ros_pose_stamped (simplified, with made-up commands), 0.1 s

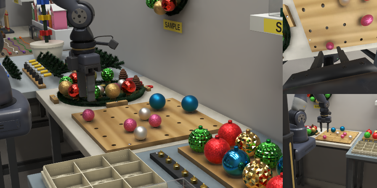R 322 -107 79, 0 0 -100, 12 -99 0, 47. Base. Camera -32 -1342 423, 37 89 -26, 92 -40 -4
pose: {position: {x: 0.3219, y: -0.1066, z: 0.0788}, orientation: {x: -0.998, y: -0.059, z: -0.001, w: 0.001}}
gripper: {position: 0.0466}
base: {forward: 0.0000, left: 0.0000, turn_left: 0.000}

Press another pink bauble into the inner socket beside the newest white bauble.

pose: {position: {x: 0.3219, y: -0.1065, z: 0.0712}, orientation: {x: -0.998, y: -0.059, z: -0.001, w: 0.001}}
base: {forward: -0.0002, left: 0.0000, turn_left: 0.000}
